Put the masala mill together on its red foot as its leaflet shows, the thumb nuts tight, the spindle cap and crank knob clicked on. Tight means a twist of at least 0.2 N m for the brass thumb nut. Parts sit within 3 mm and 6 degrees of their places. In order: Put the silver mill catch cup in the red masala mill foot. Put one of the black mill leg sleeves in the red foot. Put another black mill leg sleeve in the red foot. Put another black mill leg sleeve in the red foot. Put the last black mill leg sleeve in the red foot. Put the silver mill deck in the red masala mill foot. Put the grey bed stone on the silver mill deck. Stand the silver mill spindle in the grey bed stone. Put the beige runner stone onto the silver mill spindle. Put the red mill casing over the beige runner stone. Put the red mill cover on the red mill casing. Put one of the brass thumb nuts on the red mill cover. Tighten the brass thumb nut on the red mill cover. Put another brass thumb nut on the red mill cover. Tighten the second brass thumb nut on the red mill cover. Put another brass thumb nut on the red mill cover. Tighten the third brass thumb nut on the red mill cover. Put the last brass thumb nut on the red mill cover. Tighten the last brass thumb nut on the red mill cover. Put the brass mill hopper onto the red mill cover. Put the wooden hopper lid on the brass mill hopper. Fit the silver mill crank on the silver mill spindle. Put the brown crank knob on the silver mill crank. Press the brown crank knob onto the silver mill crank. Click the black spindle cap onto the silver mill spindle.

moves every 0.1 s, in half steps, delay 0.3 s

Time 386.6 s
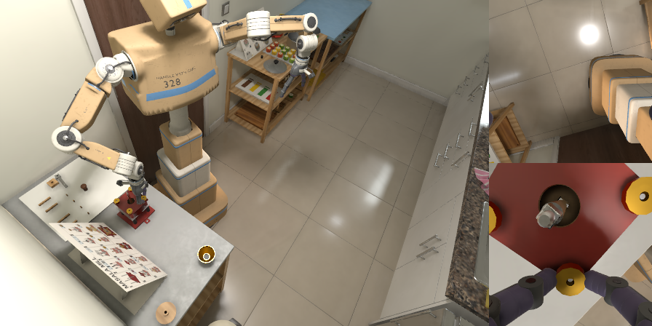C553 R412793407500600500509500600019t500482646i500517646e364698409 L580702514500600500424500435126t500575646i500426647e527628510

R501496501500566500500
R500496503500522500500
hold
hold
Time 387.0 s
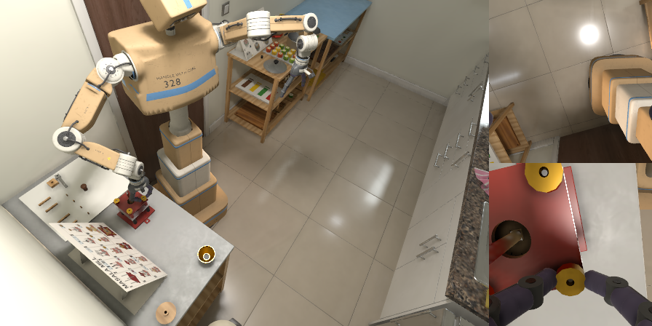C553 R412793407499600500579501561019t500482646i500517646e364700410 L580703514500600500424500435126t500575646i500426647e527628510

R500496503500494500500t500508497i500489496
R500496503500482500500t500503499i500496499
R500496503500442500500t500499500i500501500
R500496503500404500500t500497500i500503500
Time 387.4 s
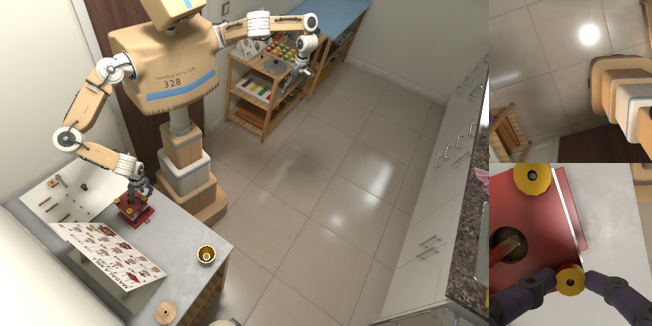C553 R412793407499600500581500558019t500482646i500517646e364700410 L580703514500600500424500435126t500575646i500426647e527628510

R500496503500386500500t500498500i500502500e507486490
R500496503500384500500
R500496503500386500500
R500496503500386500500
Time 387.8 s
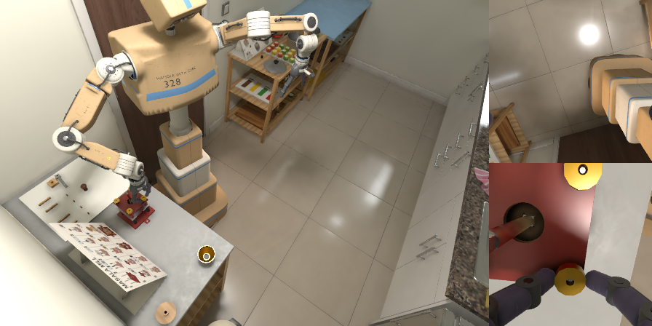C553 R412793407499600500541500591024t500479646i500520646e364699409 L580703514500600500424500435126t500575646i500426647e527628510

R500498503500384500500i500501500
R500498503500382500500
R500496503500384500500
R500496503500384500500
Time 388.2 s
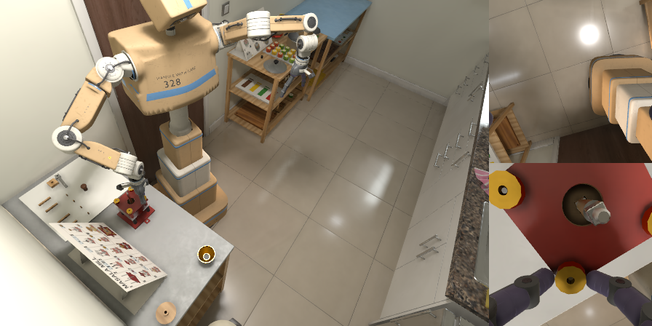C553 R412792407500600500457500590025t500479646i500520646e365697408 L580703514500600500424500435126t500575646i500426647e527628510

R499496501499382499500t500499500
R499498501499384499500
R500498503500386500500
R500496503500386500500e511486492
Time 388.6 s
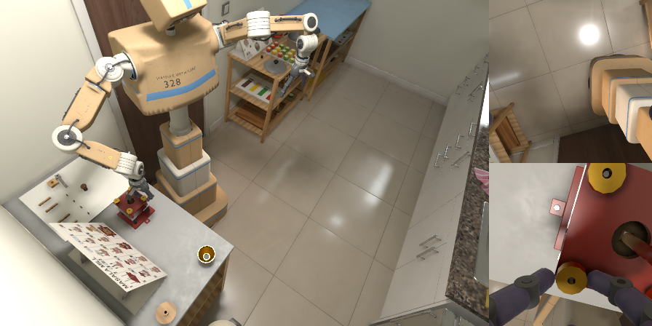C553 R412792407500600500403500523026t500479646i500521646e366695407 L580703514500600500424500435126t500575646i500426647e527628510

R500496503500382500500
R500496503500392500500
R499498504500434500500
hold
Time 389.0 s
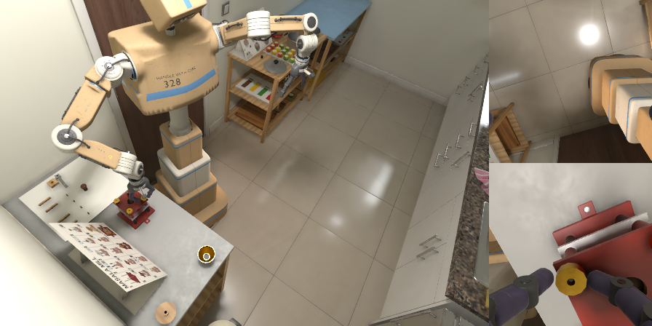C553 R412792407500600500420500440027t500478646i500521646e366693406 L580703514500600500424500435126t500575646i500426647e527628510

hold
R500496503500500500500
Rt500505500i500495500
R500498503500506500500
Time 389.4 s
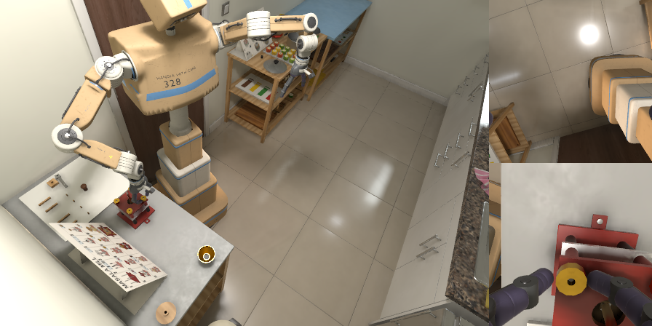C553 R412792407500600500450500413027t500478646i500521646e367692406 L580703514500600500424500435126t500575646i500426647e527628510

R500498503500520500500t500505500i500495500
R500498503500558500500t500501499i500497499
R500498503500596500500t500505498i500491497
R500496503500612500500t500509496i500485494
R500496503500616500500t500510496i500483493
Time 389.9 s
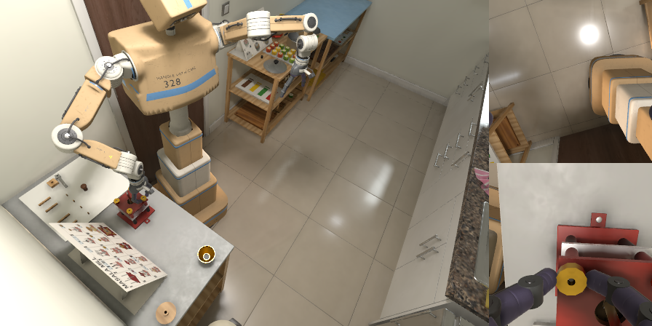C553 R412792407500600500440500420021t500481646i500519647e367692406 L580703514500600500424500435126t500575646i500426647e527628510

R500496503500616500500t500510496
R500496503499616501500i500484494
R500496503499616501500
R501496504500614500500
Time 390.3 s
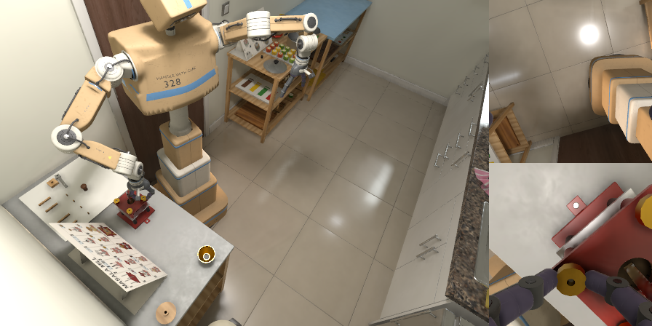C553 R412793407500600500400500492019t500482645i500518646e366694407 L580703514500600500424500435126t500575646i500426647e527628510

R501496504500616500500
R501496504500616500500e506504500
R501496504500614500500
R501496504500616500500
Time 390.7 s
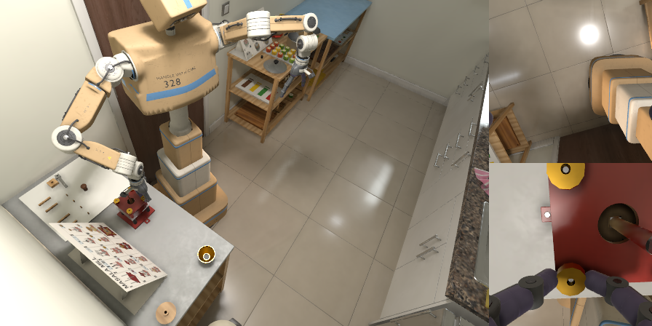C553 R412793407500600500430500572019t500482645i500518646e365696408 L580703514500600500424500435126t500575646i500426647e527628510

R501496504500616500500
R500496503500618500500
R500496503500616500500
R500496503500608500500
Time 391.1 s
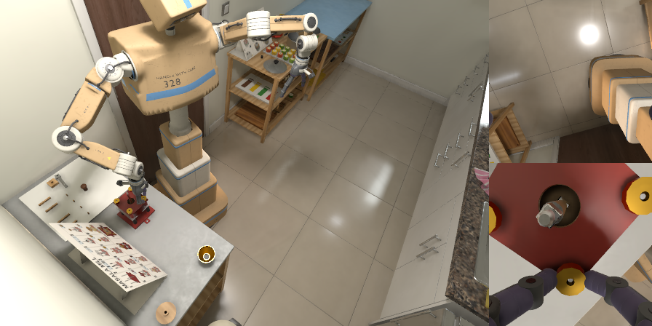C553 R412793407500600500510500599019t500482645i500517646e365697409 L580703514500600500424500435126t500575646i500426647e527628510

R501496501500566500500
hold
R500496503
hold
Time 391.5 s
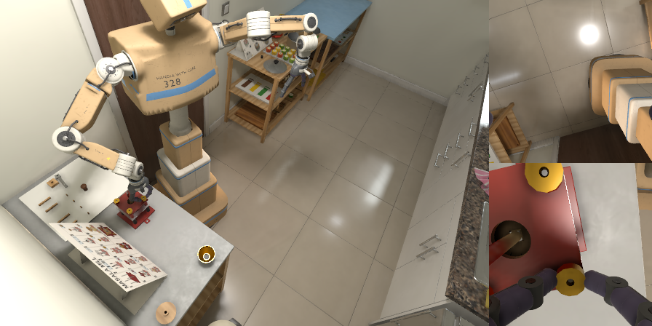C553 R412793407500600500579500561019t500482645i500517646e364700410 L580703514500600500424500435126t500575646i500426647e527628510

Rt500508498i500488496
R500496503500494500500t500503499i500496499
R500496503500482500500t500499500i500501500
R500496503499444501500t500498500i500502500
R500496503499406501500
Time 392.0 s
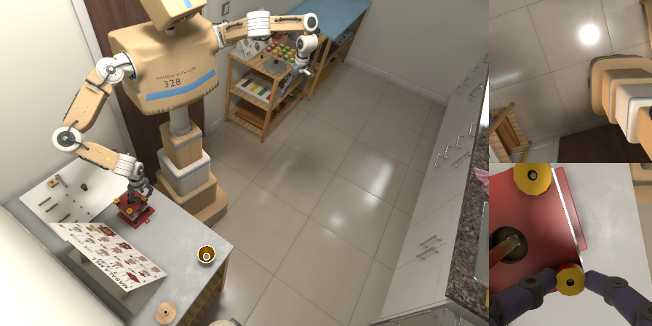C553 R412793407500600500581500559019t500482646i500518646e364700410 L580703514500600500424500436126t500575646i500426647e527628510

R500498503500388500500
R500498503500384500500
R500496503500384500500e506488492
R500496503500384500500i500501500
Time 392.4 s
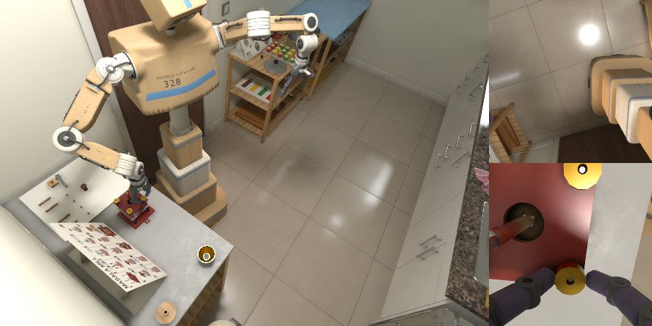C553 R412793407499600500542500591025t500479646i500520647e364699409 L580703514500600500424500435126t500575646i500426647e527628510

R500498503500384500500
R499498504500384500500
R500496503500382500500
R500496503500382500500t500499500
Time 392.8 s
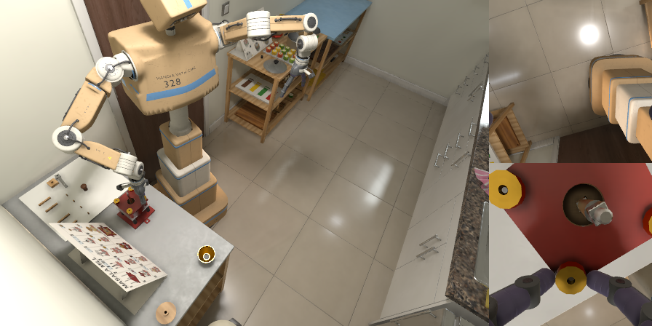C553 R412793407500600500457500590025t500479646i500521647e365697408 L580703514500600500424500435126t500575646i500426647e527628510

R500496503500382500500
R499496501500382500500
R499498501500384500500e509486492
R500498503499384499500
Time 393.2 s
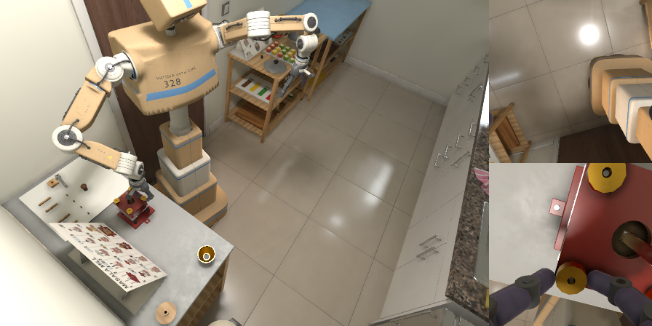C553 R412793407500600500403500524026t500479646i500521647e366696407 L580703514500600500424500435126t500575646i500426647e527628510

R500496503501384499500
R500496503500390500500
R500498503500432500500
R500496503500476500500
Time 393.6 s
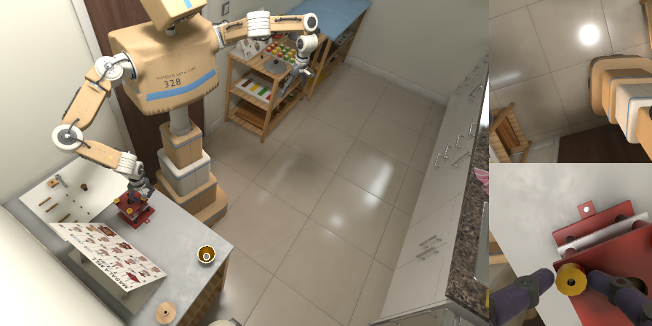C553 R412793407500600500419500441026t500478646i500521647e366693406 L580703514500600500424500435126t500575646i500426647e527628510

hold
hold
R500498503
R500498503500504500500t500504500i500495500
